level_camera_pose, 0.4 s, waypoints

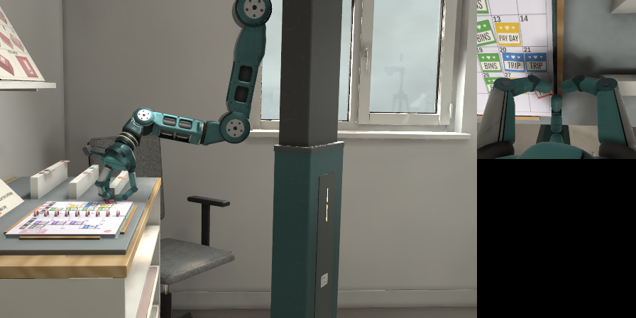R -355 318 1606, -22 97 -5, 43 14 89, 18, tips 0 -17 136, 14 8 137, -15 9 137. Base. Camera 1205, 0 12 99, 100 -2 0
R411579652478597495543514589018t500500500i500500500m500500500 B500500500

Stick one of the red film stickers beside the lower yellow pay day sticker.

R411579651481598494531512594015i500500499m504498497
